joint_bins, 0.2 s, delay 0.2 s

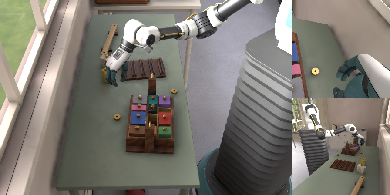R joints 15 36 90 40 -65 -5, 521 -432 146, 5 2 -100, 100 8 5, 22, tips 16 28 124, 24 65 125, 6 65 125, -10 41 66, -21 39 60. Torso joints 427. Base. Camera 1025 439 1030, -43 -57 -70, -80 60 0

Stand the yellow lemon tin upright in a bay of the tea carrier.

130 134 116 118 132 150 57 128 128 128 128 128 128 128 128 128 128 128 128 128 128 128 128 128 128 128
